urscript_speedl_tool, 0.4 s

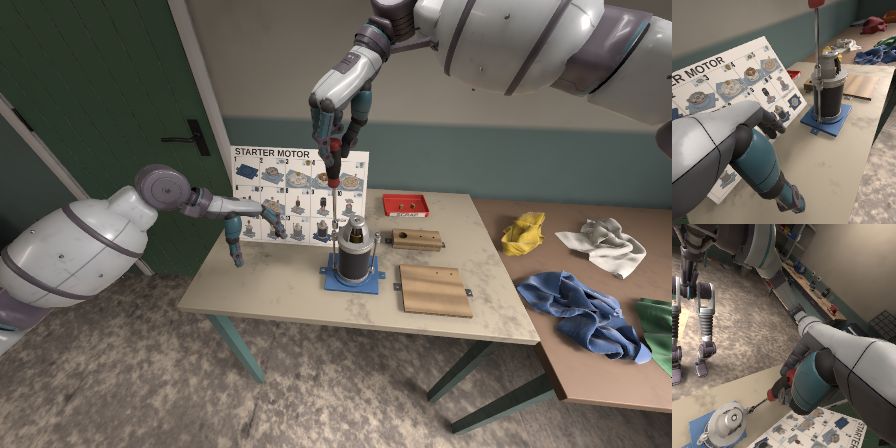R 3 226 435, -6 100 -3, -82 -7 -57, 9, tips 14 38 151, 24 79 155, 9 56 79. L -197 485 432, 23 95 -21, -65 0 -76, 111, tips 21 8 153, 34 -123 155, 9 -124 154. Base. Camera 610, 0 69 73, 100 0 0

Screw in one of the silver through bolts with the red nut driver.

speedl(in_tool([0.007, -0.004, 0.023, 0.00, 0.00, 0.00]), a=5) # right
rq_move(255) # right
set_thumb([0.002, -0.001, 0.001]) # right
set_index([0.000, 0.000, 0.000]) # right
set_middle([0.000, 0.000, 0.000]) # right
speedl(in_tool([0.000, 0.000, 0.000, 0.00, 0.00, 0.00]), a=5) # left
rq_move(17) # left
set_thumb([0.000, 0.000, 0.000]) # left
set_index([0.000, 0.000, 0.000]) # left
set_middle([0.000, 0.000, 0.000]) # left
set_base([0.000, 0.000, 0.000])
